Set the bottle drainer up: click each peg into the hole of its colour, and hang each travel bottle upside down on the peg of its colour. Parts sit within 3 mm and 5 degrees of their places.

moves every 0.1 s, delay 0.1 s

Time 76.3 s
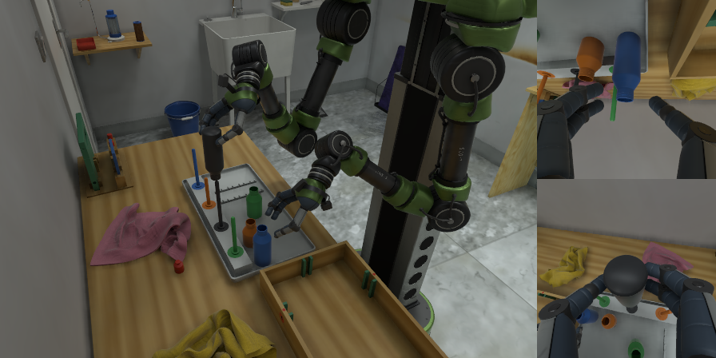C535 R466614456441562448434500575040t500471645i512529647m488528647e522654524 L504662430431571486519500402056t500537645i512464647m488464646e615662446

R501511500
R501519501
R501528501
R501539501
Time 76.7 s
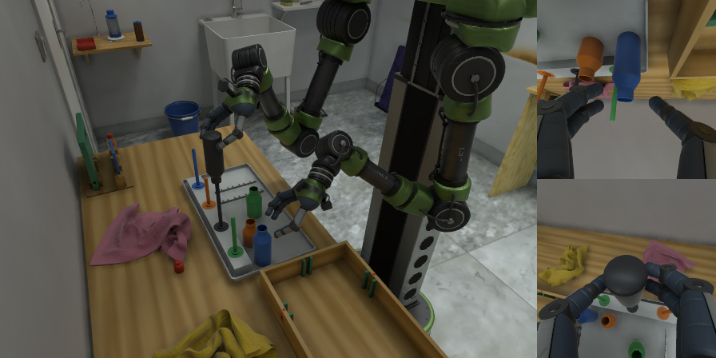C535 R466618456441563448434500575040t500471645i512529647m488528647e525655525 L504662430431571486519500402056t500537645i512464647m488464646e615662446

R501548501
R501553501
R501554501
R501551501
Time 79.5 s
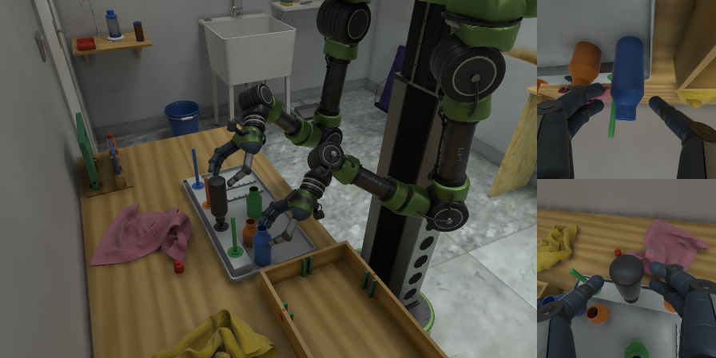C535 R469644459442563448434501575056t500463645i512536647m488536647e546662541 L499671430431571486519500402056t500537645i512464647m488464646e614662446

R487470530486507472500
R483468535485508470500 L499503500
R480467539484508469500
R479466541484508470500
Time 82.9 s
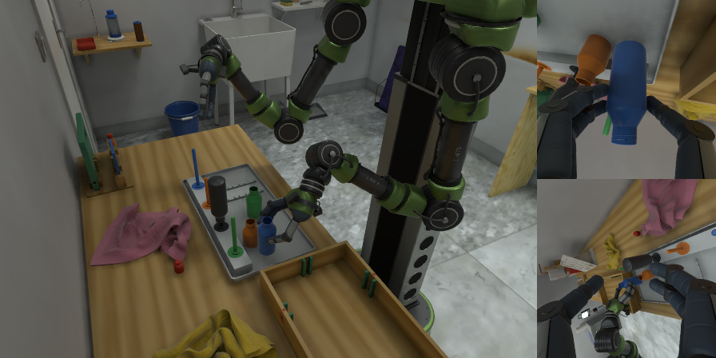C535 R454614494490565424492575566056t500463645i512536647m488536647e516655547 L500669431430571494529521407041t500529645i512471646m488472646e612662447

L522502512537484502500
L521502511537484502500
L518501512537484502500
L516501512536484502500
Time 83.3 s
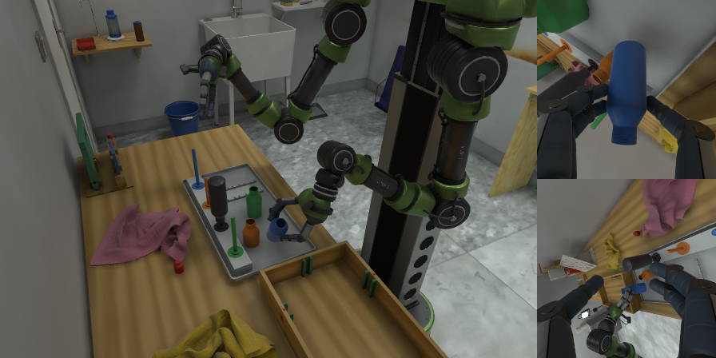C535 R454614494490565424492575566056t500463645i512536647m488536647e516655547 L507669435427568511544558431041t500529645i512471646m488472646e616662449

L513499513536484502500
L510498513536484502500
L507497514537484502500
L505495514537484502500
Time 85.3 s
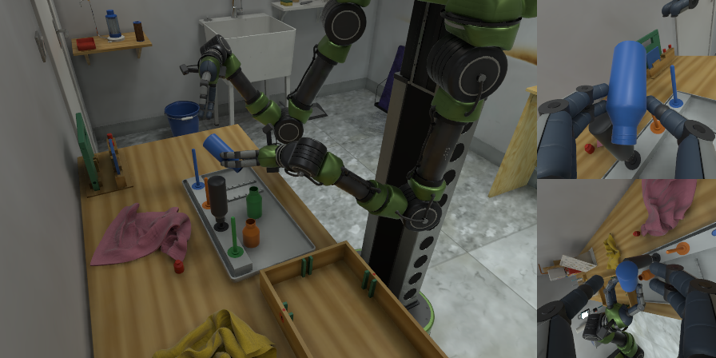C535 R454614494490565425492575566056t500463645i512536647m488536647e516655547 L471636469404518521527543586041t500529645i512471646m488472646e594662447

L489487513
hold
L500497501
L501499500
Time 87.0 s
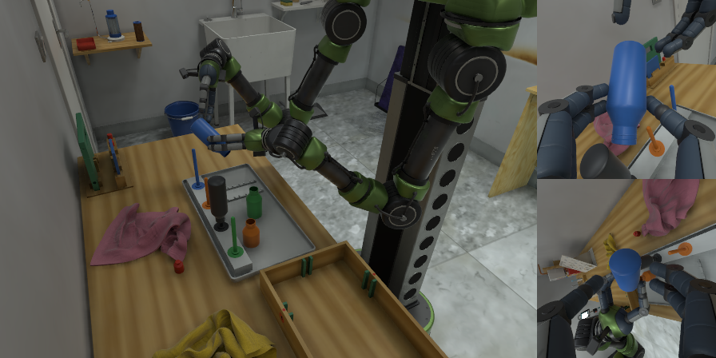C535 R454616490490565424492575565056t500463645i512536647m488536647e518656546 L465630475404518521527543586041t500529645i512471646m488472646e585661448

R500515482
R500508490
hold
hold
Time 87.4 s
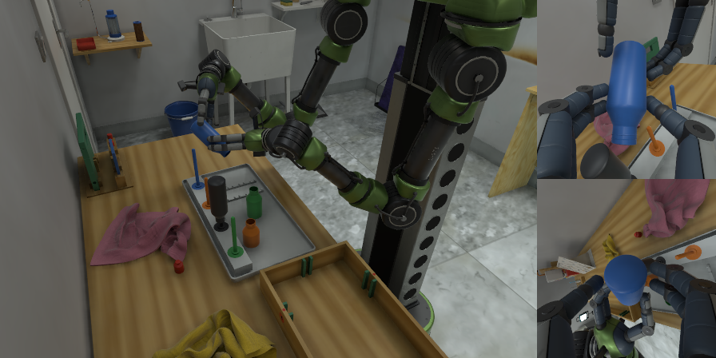C535 R454622483490565425491575566056t500463645i512536647m488536647e522657544 L465630475404518521527543586041t500529645i512471646m488472646e585661448

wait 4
R502499500
hold
hold
Rt500505501i500495500m500495500
hold
Rt500505500i500495500m500495500
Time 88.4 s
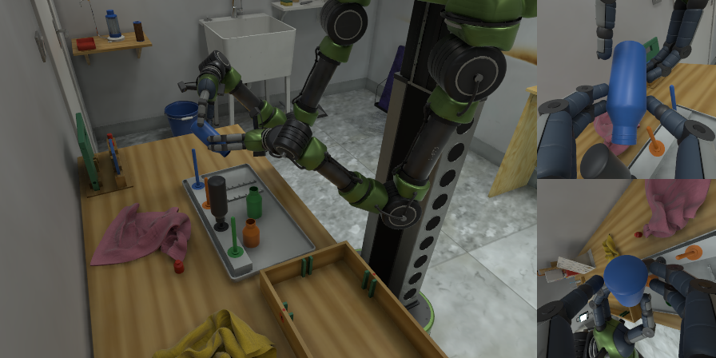C535 R454622483490565424491575566055t500464645i512536647m488535647e522657544 L465630475404518521527543586041t500529645i512471646m488472646e585661448

Rt500506500i500495500m500495500
Rt500506500i500494500m500495500
Rt500506500i500494500m500498500
Rt500502499i500499499
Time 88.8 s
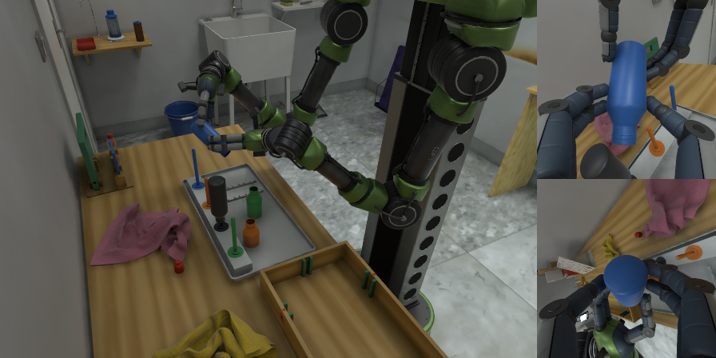C535 R454622483490565424491575566042t500470646i512529647m488530647e522657544 L465630475404518521527543586041t500529645i512471646m488472646e585661448

Rt500505498i500496499m500495499
Rt500509497i500493498m500492498
Rt500511497i500492498m500491498
Ri500492498
Rm500491498
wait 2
Lt500495499i500504499m500504499
Lt500499500i500501500m500501500
Lt500502500i500498500m500498500
Lt500503500i500497500m500497500
Lt500504500i500496500m500496500
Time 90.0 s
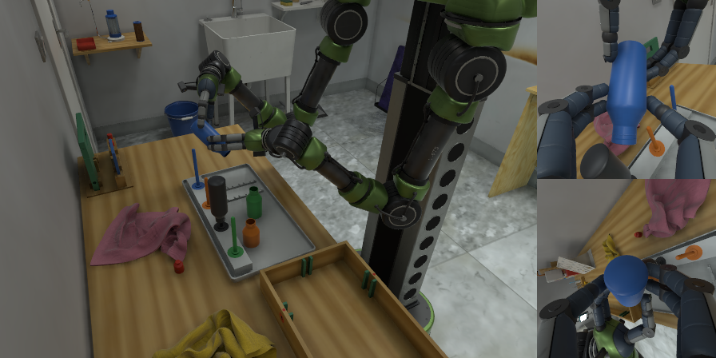C535 R454622483490565425491575566041t500471645i512529646m488530647e522657543 L465630475404518521527543586044t500531645i512470646m488470647e585661448

Lt500505500i500494500m500494500
hold
hold
hold
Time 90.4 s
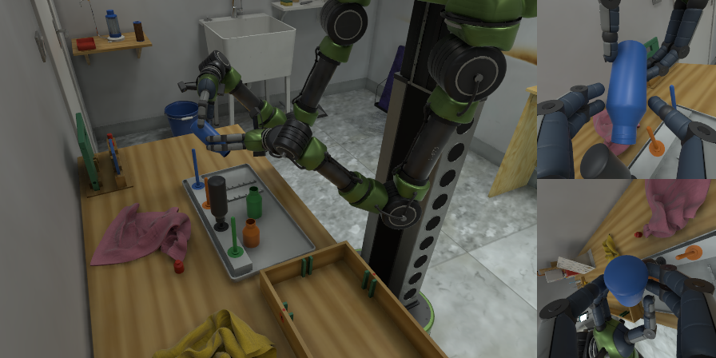C535 R454622483490565424491575566041t500471645i512529646m488530647e522657544 L465630475404518521527543586055t500536645i512464646m488465646e585661448

hold
L505499499
L512498497t500501500
L522496495
L532494493
R500497503502500503500 L535499490502497497500
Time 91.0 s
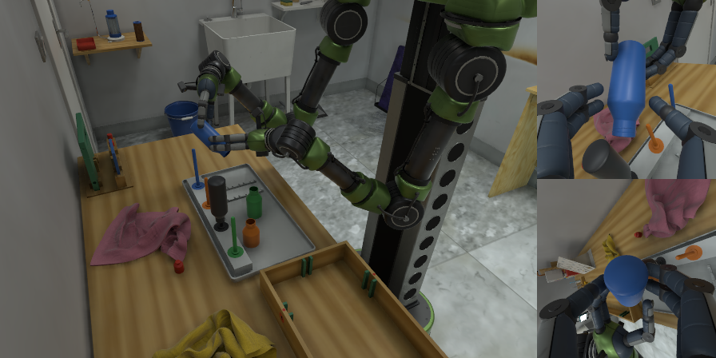C535 R454623483490565424491575566041t500471645i512529646m488530647e522657544 L467630475404518521527543586056t500537645i512464646m488464646e587662447

R497494509506500508500 L532510486506491492500
R493492518511500515500 L527525481510486486500
R489492526516500523500 L526539476512482482500
R486494530520500529500 L526549472513481481500
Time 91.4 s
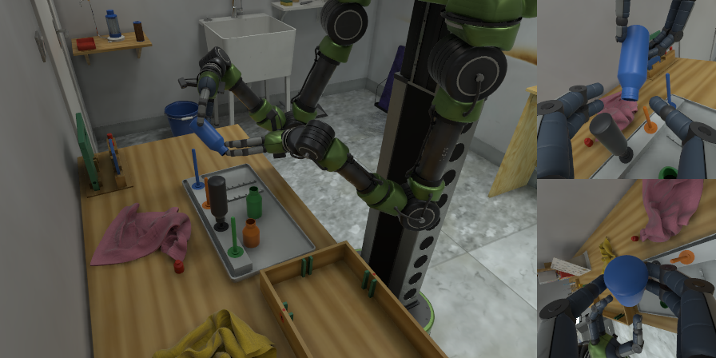C535 R452621486485568428486570570041t500471645i512529646m488530647e520656544 L478632470404524515523536590056t500537645i512464646m488464646e598663447

R486496531522500532500 L528554469513480480500
R487499529523500533500 L527556467513480480500
R488501527523500533500 L527556467513479480500
R489504524522500532500 L525554468513479480500
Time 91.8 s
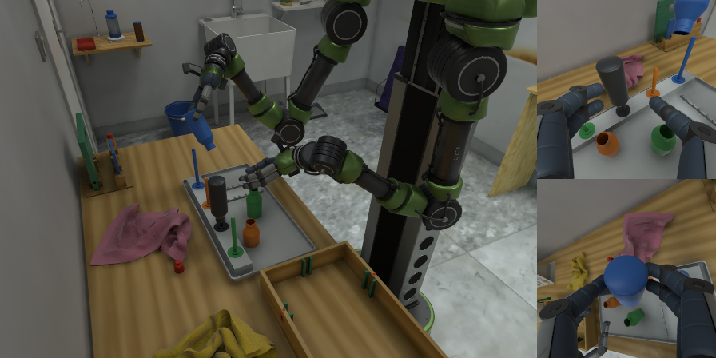C535 R447620496459573445465543583041t500471645i512529646m488530647e516655545 L487650460411545499508518598056t500537645i512464646m488464646e612662448

R491505520521500531500 L522551470513479480500
R494507514517500525500 L517541476512482482500
R497509508512500516500 L510527485509487487500
R499508503506500508500 L505514493505492492500
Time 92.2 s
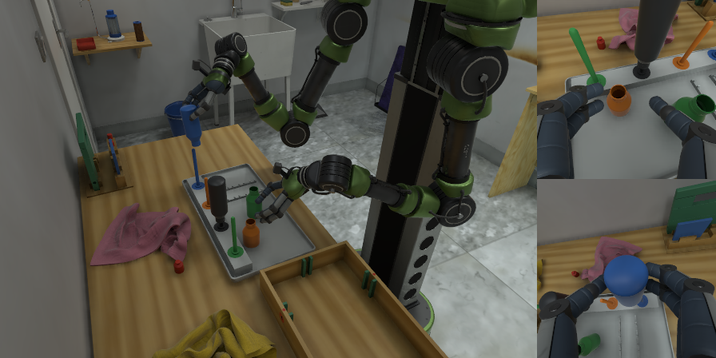C535 R442622504434565462456507589041t500471645i512529646m488530647e522657545 L495668449425565488487503599056t500537645i512464646m488464646e619661450

hold
hold
hold
L501499500
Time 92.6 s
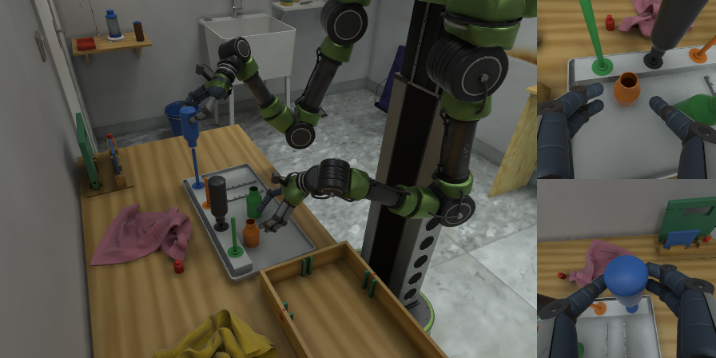C535 R442624505429562465456499590041t500471645i512529646m488530647e525658544 L496672447431571486480500598056t500537645i512464646m488464646e619661450

hold
R501500500
R501502501
R501505501
R501509501
R502514500
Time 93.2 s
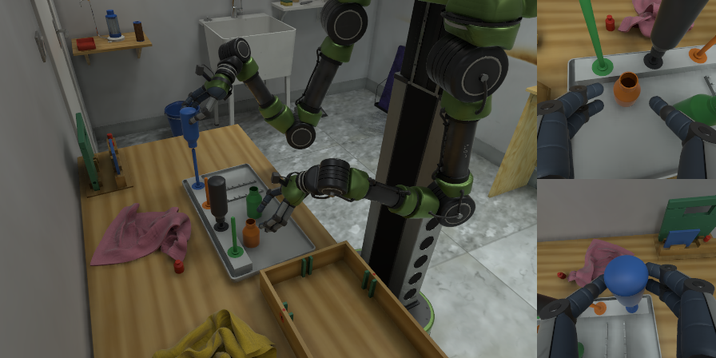C535 R442625505429562465456500590041t500471645i512529647m488530647e526658545 L496672447431571486480500598056t500537645i512464646m488464646e619661450

R502524500
R502536500
R501547500
R501554500
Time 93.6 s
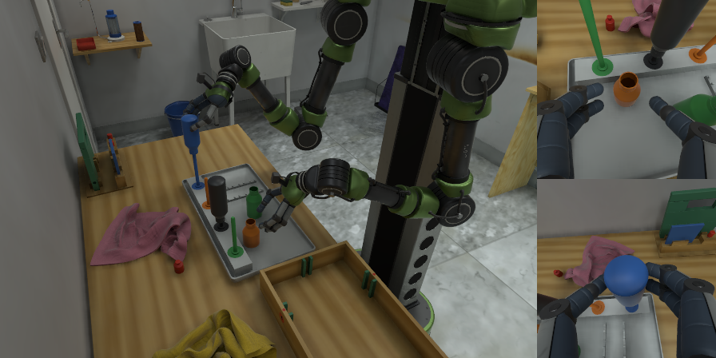C535 R442632505429562465456500590041t500471645i512529647m488530647e532660545 L496672447431571486480500598056t500537645i512464646m488464646e619661450

R501554500
R501550500
R501537500
R501524500
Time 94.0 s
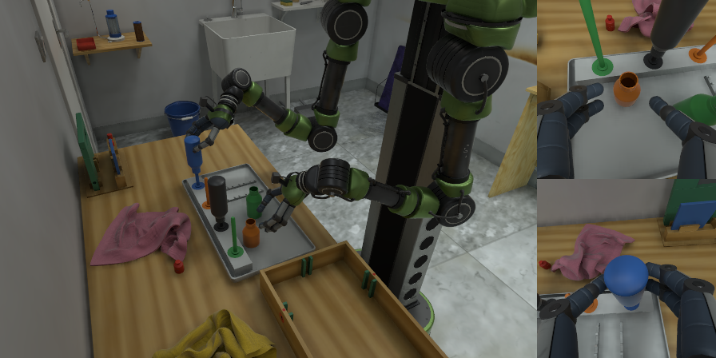C535 R442650505429562465456500590041t500471645i512529646m488530647e545662546 L496672447431571486480500598056t500537645i512464646m488464646e619661450

hold
hold
hold
Rt500507499i500494499m500493499
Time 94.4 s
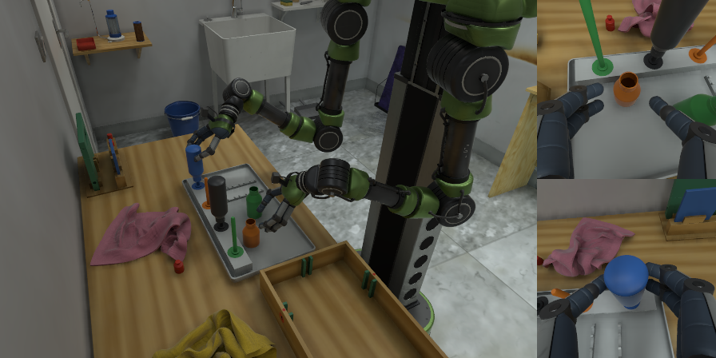C535 R442656505429562465456500590041t500471645i512529647m488530647e549663546 L496672447431571486480500598056t500537645i512464646m488464646e619661450

R501500500t500502500i500498500m500498500
Rt500499500i500501500m500501500
Rt500498500i500502500m500502500
Rt500497500i500503500m500503500
Rt500496500i500504500m500504500
Rt500494500i500505500m500505500
hold
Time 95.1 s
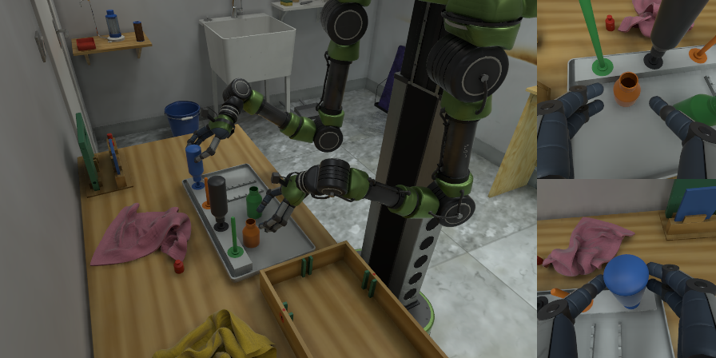C535 R442657505429562465456500590048t500468645i512532647m488533647e549663546 L496672447431571486480500598056t500537645i512464646m488464646e619661450

Ri500503500m500502500
hold
R501498501 L500501500
R504494502 L496507500
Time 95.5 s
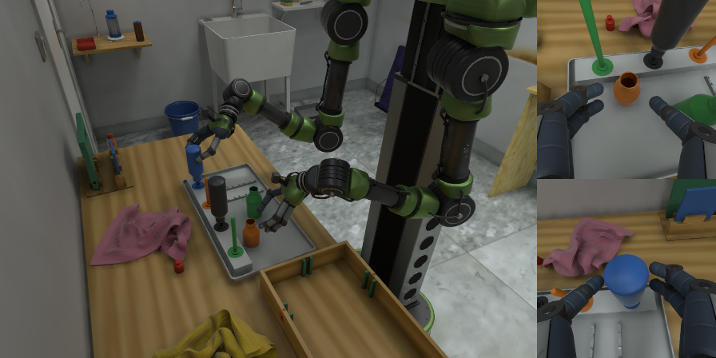C535 R442656505429562465456500590056t500463645i512536647m488536647e549663546 L496672447431571486480500598056t500537645i512464646m488464646e619661450

R509487504 L491514499500501500500
R515478507 L485525498
R519471508499500499500 L482531497
R518468506493498493500 L484529497
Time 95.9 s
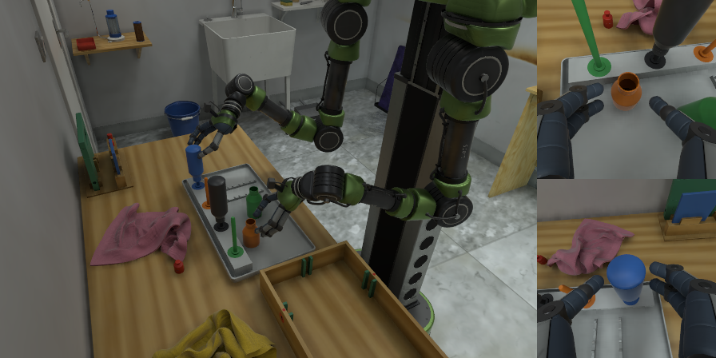C535 R445652506429562465456500590056t500463645i512536647m488536647e549663546 L492678447431571486481500598056t500537645i512464646m488464646e617661450

R515469502486495485500 L488522497
R511471498481493479500 L494512499
R508472493478492475500 L497505500
R507472489477492474500
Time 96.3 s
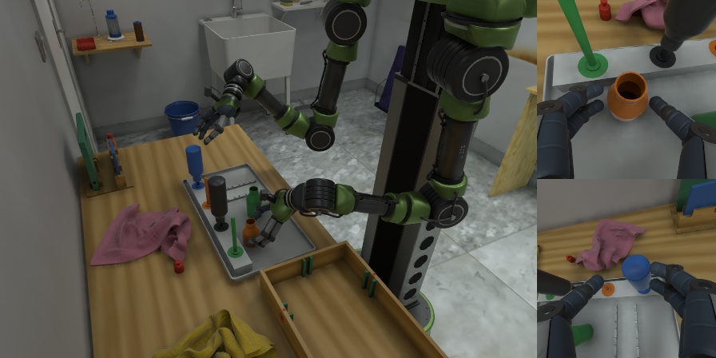C535 R450642506442566452453521586056t500463645i512536647m488536647e543662547 L488685446430571486481500598056t500537645i512464646m488464646e614662449

R506471486477492474500 L501500500
R506470485476492474500
R507469483476492474500
R510467482477492474500
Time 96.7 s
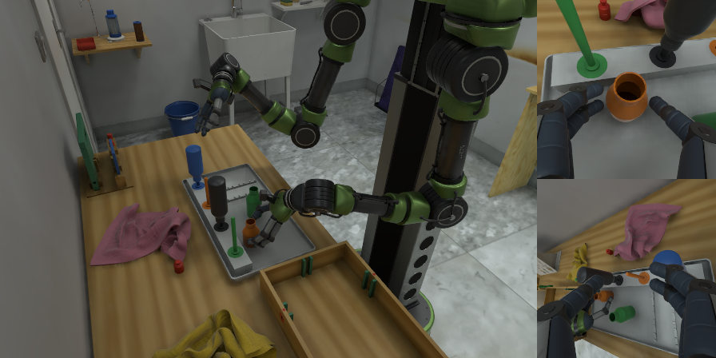C535 R452632501469564430458557571056t500463645i512536647m488536647e531660548 L488685446430571486481500598056t500537645i512464646m488464646e614662449

R512467481479492476500
R513471483483494482500
R512478487488496488500
R509486492493498494500
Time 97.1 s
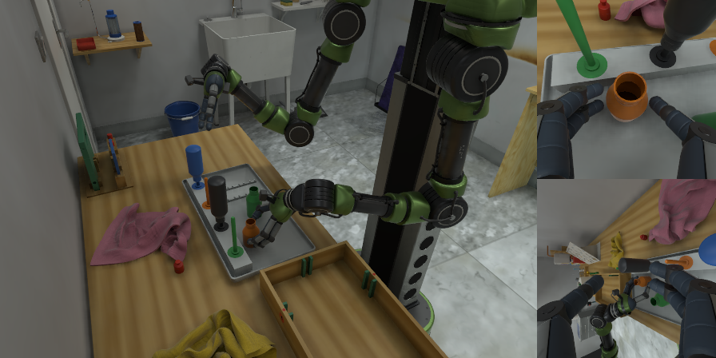C535 R456621495491551415471581552056t500463645i512536647m488536647e526658548 L488685446431571486481500598056t500537645i512464646m488464646e614662449

R505493497497499497500
hold
hold
hold
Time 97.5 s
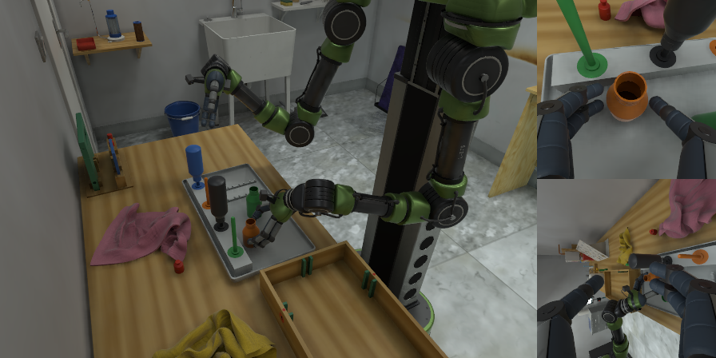C535 R458619494494548413474584548056t500463645i512536647m488536647e526658548 L488685446431571486481500598056t500537645i512464646m488464646e614662449

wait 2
Lt500496500i500504500m500504500
Lt500495500i500505500m500505500
Li500505500m500505500
Lt500496500i500505500m500505500
Lt500496500i500505500m500505500
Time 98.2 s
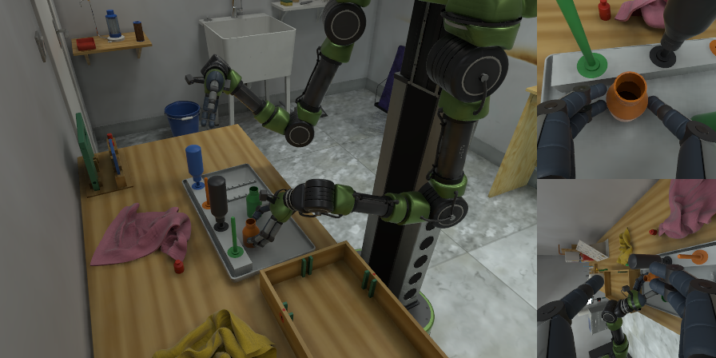C535 R458619494494548413474584548056t500463645i512536647m488536647e526658548 L488685446431571486481500598048t500533645i512468646m488468647e614662449

Lt500496500i500505500m500505500
Lt500501500i500505500m500499500
Lt500498500i500501500m500502500
Lt500494499i500503499m500505499
Lt500489498i500506498m500508498
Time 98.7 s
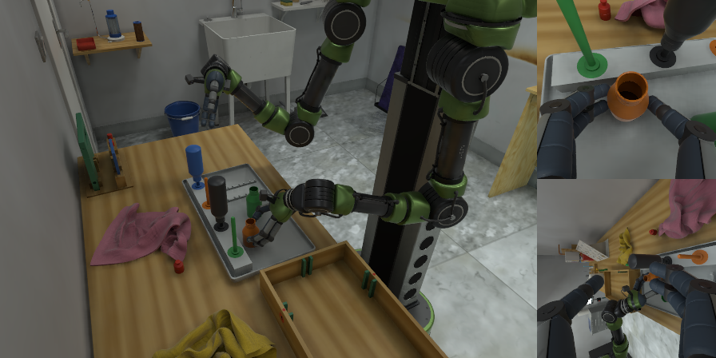C535 R458619494494548413474584548056t500463645i512536647m488536647e526658548 L488685446431571486481500598044t500532645i512472647m488471647e614662449

L501498500i500507498
L501492500i500508498m500508498
L501483500499501501500t500490498
L502471502493504505500
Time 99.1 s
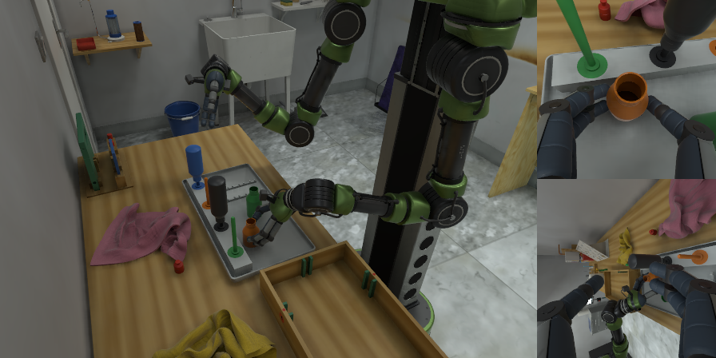C535 R458619494494548413474584548056t500463645i512536647m488536647e526658548 L488685446431571486481500598041t500530645i512472646m488472646e614662449

L504462504487508511500
L507458507480513516500
L509458509475516519500
L509460511472517520500
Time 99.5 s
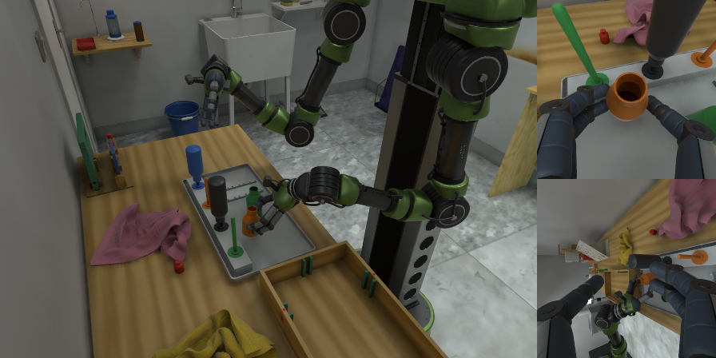C535 R458619494494548413474584548056t500463645i512536647m488536647e526658548 L489673447423562484488510599041t500530645i512472646m488472646e616662449

L508461513472518520500
L507463513471518520500
L505465513471518519500
L504467513470517519500
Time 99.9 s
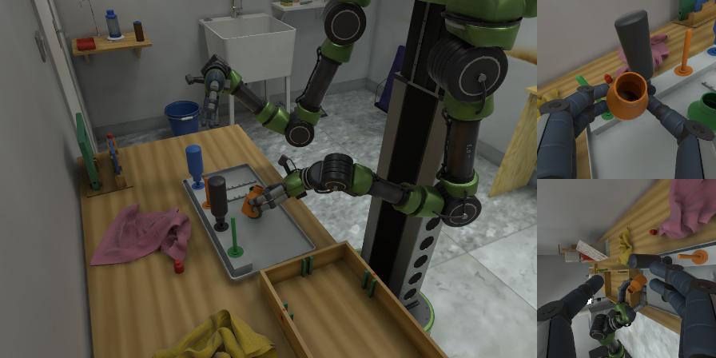C535 R458619494494548413474584548056t500463645i512536647m488536647e526658548 L491660451408537485502541591041t500530645i512472646m488472646e623660449

L502469514470517519500
L500471514469517519500
L498472514469516518500
L496474514468515518500
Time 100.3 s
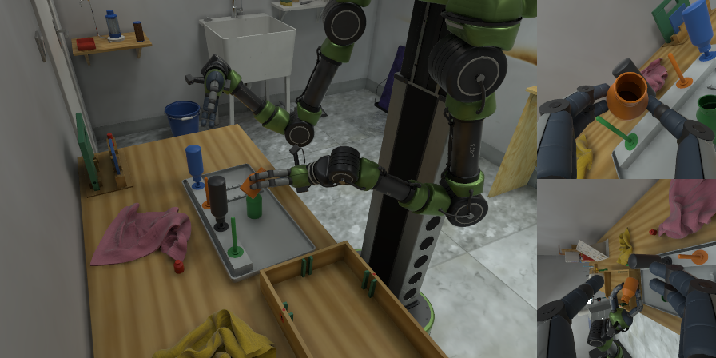C535 R458619494494548413474584548056t500463645i512536647m488536647e526658548 L491648456401512496506571570041t500530645i512472646m488472646e626660448

L495476514468515517500
L493478513467515517500
L491479512467514517500
L489481512467513516500
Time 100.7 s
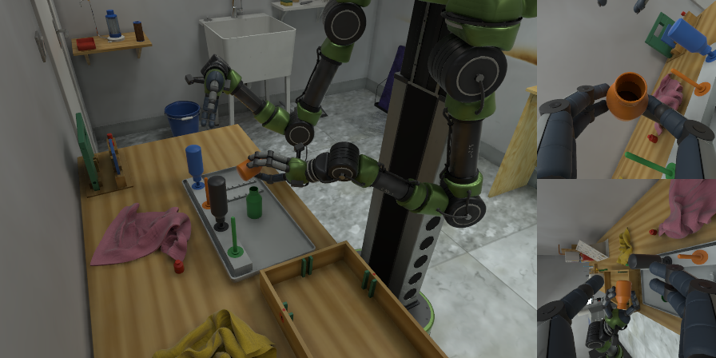C535 R458619494494548413474584548056t500463645i512536647m488536647e526658548 L489640461401493513499593538041t500530645i512472646m488472646e624660448

L487483512467513516500
L485485512466513515500
L484486512466512515500
L482488511465512514500
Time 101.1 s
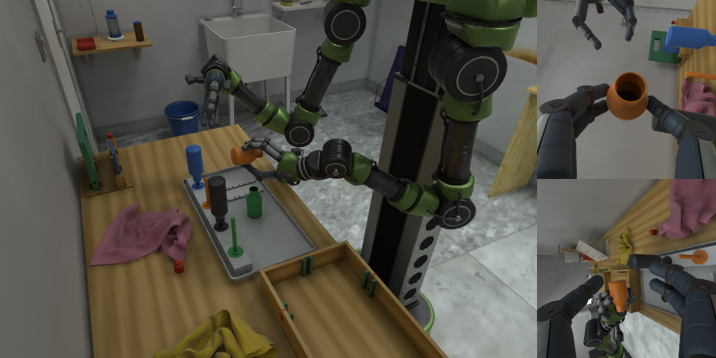C535 R458619494494548413474584548056t500463645i512536647m488536647e526658548 L485634466407485533484599501041t500530645i512472646m488472646e618661448

L481490511465511514500
L479491511465511513500
L478492511465511513500
L476493510464511512500
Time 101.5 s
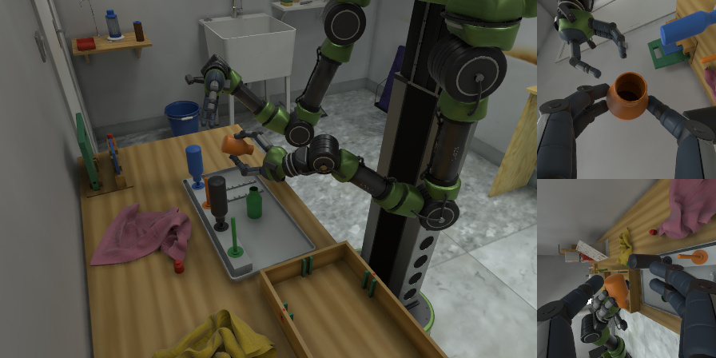C535 R458619494494548413474584548056t500463645i512536647m488536647e526658548 L478630470415488552466587465041t500530645i512472646m488472646e607663447

L475495510464511511500
L474496510463510511500
L474497510464510510500
L476496510465509510500
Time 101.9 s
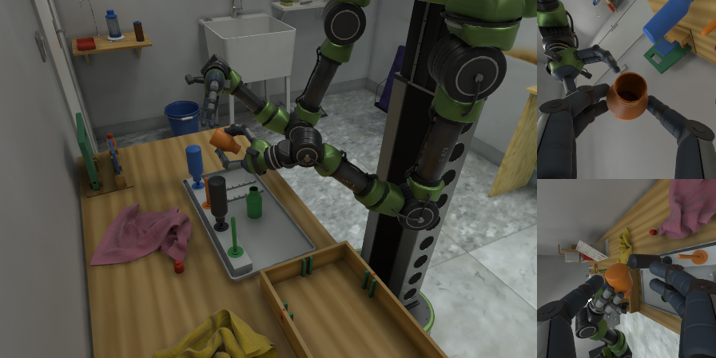C535 R458619494494548413474584548056t500463645i512536647m488536647e526658548 L469629474424502565450561439041t500530645i512472646m488472646e594662448

L479496509467509508500
L485496507475507506500
L491496505483504504500
L496497502492502503500
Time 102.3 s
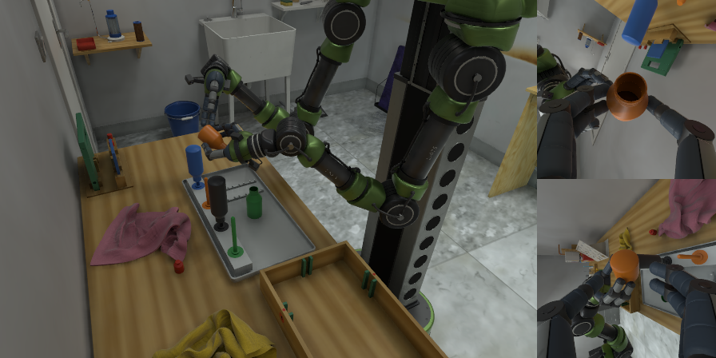C535 R458619494494548413474584548056t500463645i512536647m488536647e526658548 L462628477430521568438529427041t500530645i512472646m488472646e583661448

hold
hold
R501499499
hold
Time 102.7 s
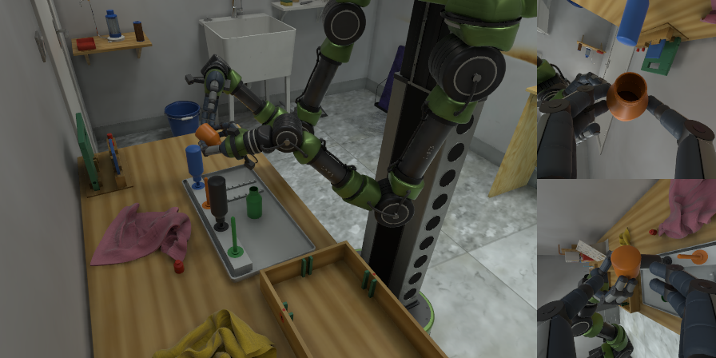C535 R458619494494548413474584548056t500463645i512536647m488536647e526658548 L460628477431524568436522427041t500530645i512472646m488472646e581660449

hold
R501503493
R500507485499501500500
R499513475
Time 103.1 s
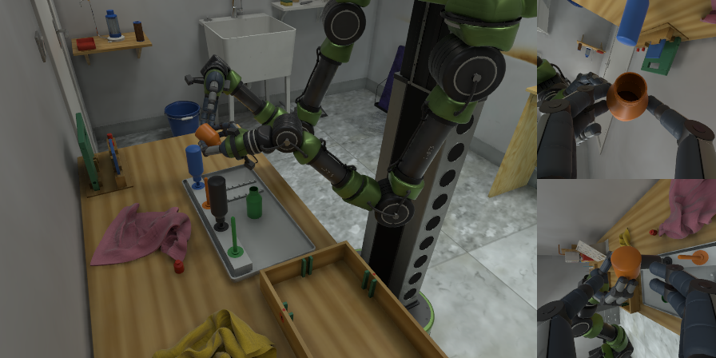C535 R457620493494548413474584548056t500463645i512536647m488536647e526658548 L460628477431524568436522427041t500530645i512472646m488472646e581660449

R499515469
R500514472
R500511479
R501506489
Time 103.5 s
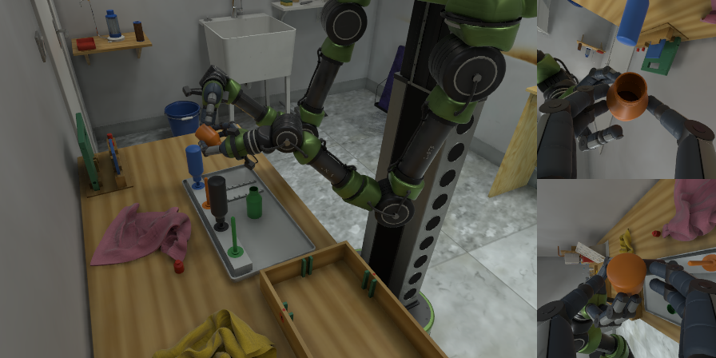C535 R457624483493547412475584547056t500463645i512536647m488536647e528659545 L460628477431524568436523427041t500530645i512472646m488472646e581660449

R501502495500500500500
hold
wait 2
Rt500505500i500495500m500495500
hold
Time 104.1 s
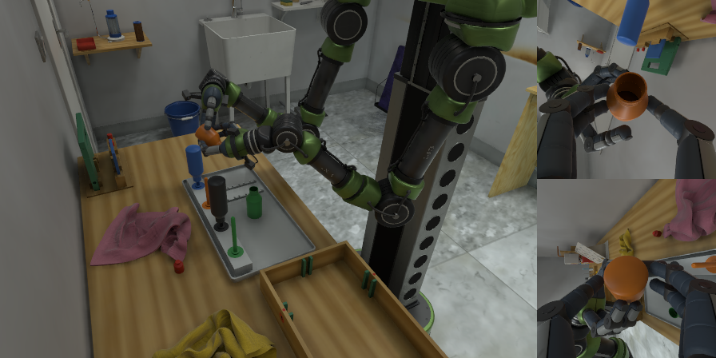C535 R457626481493547412475584547056t500463645i512536647m488536647e529659545 L460628477431524568436523427041t500530645i512472646m488472646e581660449

Rt500505500i500495500m500495500
Rt500505500i500495500m500494500
Rt500505500i500495500m500494500
Rt500505500i500495500m500494500
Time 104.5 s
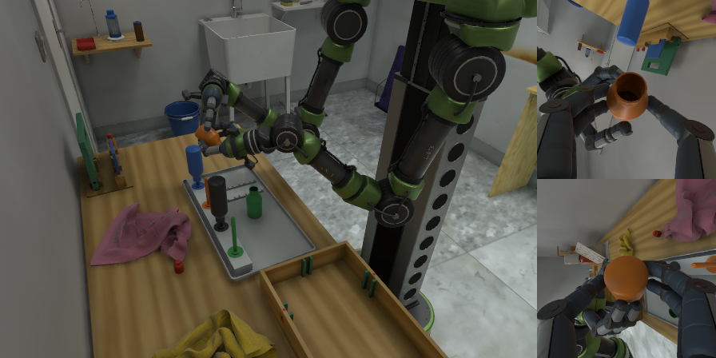C535 R457626481493547412475584547045t500469645i512531647m488531647e529659545 L460628477431524568436523427041t500530645i512472646m488472646e581660449

Rt500502499i500499499m500498499
Rt500505499i500496499m500495499
Rt500509498i500493499m500493498
Rt500510498i500492499m500491498
Rt500511497i500492498
Rm500491498
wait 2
Lt500495499i500504500m500504500
Lt500501500i500501500m500501500
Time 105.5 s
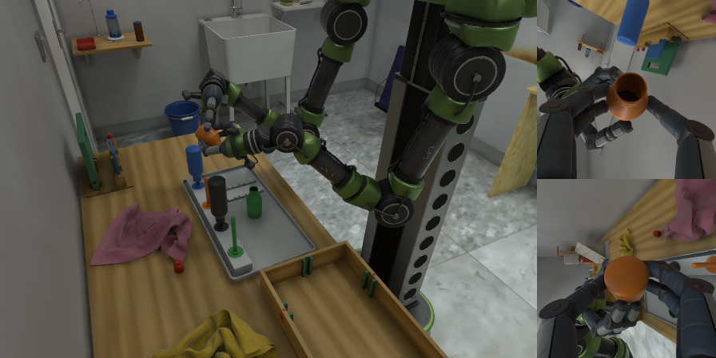C535 R457626481493547412475584547040t500471645i512528647m488529647e529659545 L460628477431524568436522427041t500530645i512472646m488472646e581660449

Lt500502500i500499500m500499500
Lt500503500i500497500m500497500
Lt500503500i500496500m500496500
Lt500505500i500494500m500494500
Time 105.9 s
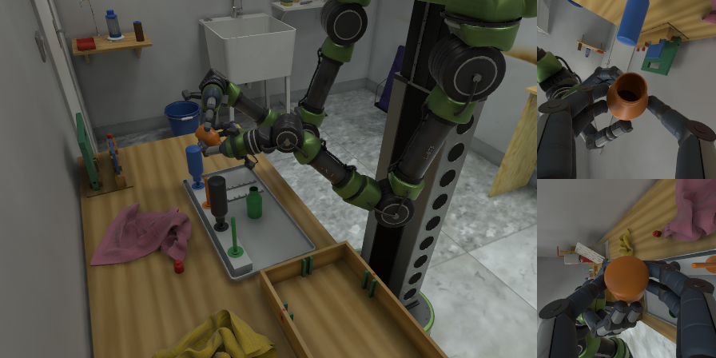C535 R457626481493547412475584547040t500471645i512529647m488529647e529659545 L460628477431524568436522427044t500532645i512471647m488470647e581660449

Li500495500
Li500496500
hold
Lt500501500
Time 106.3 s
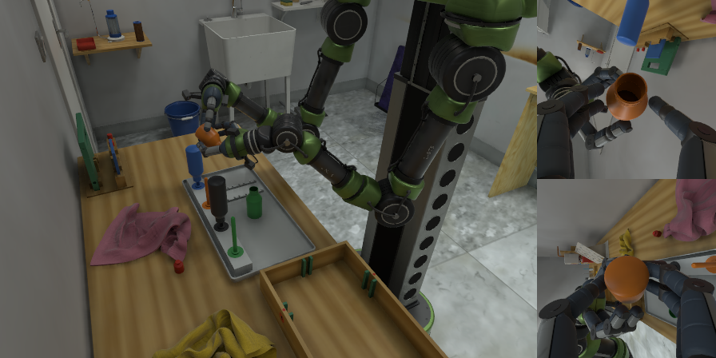C535 R457626481493547412475584547040t500471645i512529647m488529647e529659545 L460628477431524568436523427055t500537645i512464647m488464647e581660449

L504498497
L509497492
L517494485
L524492478
R499502499502500503500 L529496478498497497500
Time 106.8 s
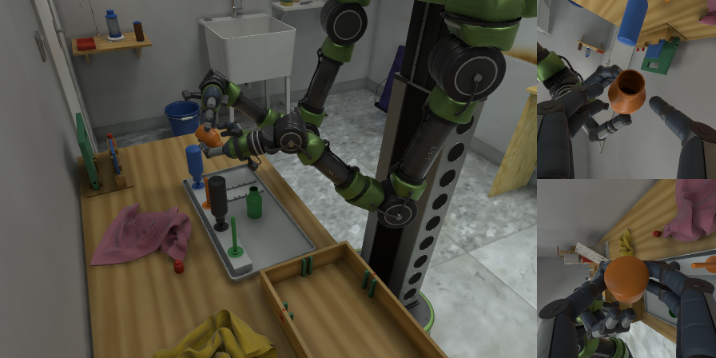C535 R456626481493547412475584547040t500471645i512529647m488529647e529659545 L463627474431524568436523427056t500537645i512464647m488464647e582661448

R494508497506500508500 L532507484495491493500
R491514496511500515500 L534522493493486488500
R491516496516500523500 L538536501491483484500
R494515497520500529500 L541546505490481481500
